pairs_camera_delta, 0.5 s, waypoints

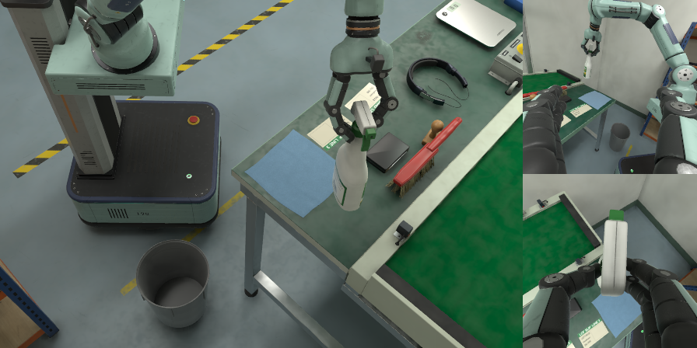R 187 -88 987, 4 91 41, -99 9 -10, 18, tips 0 -22 176, 15 22 178, -15 15 177. L 144 -597 1352, -20 84 -50, -94 -31 -13, 152, tips 0 92 177, 15 -91 178, -15 -91 178. Camera 1848, 4 -56 -83

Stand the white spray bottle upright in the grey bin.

R: position x=-110 y=+59 z=+2 rotation rx=+1.1 ry=-7.6 rz=-10.8 grip=-15 thumb thumb_x=+0 thumb_y=+24 thumb_z=-11 index index_x=+0 index_y=-22 index_z=-9 middle middle_x=+0 middle_y=-19 middle_z=-8 | L: position x=+0 y=-1 z=+0 rotation rx=+0.0 ry=+0.0 rz=-0.1
